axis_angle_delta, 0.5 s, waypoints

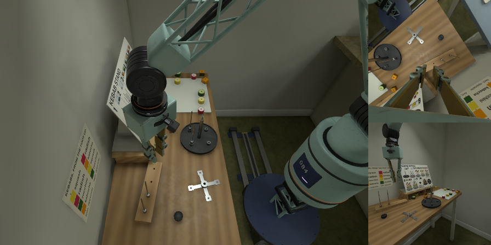R 779 -110 237, -2 -1 -100, 84 54 -2, 24. Base. Camera 821 286 874, -20 -61 -77, -96 26 5

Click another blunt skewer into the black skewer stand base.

position: 5.2 5.6 -4.0; rotation: 0.69 -0.60 -0.41 1.2
base: 0.0 0.0 0.0
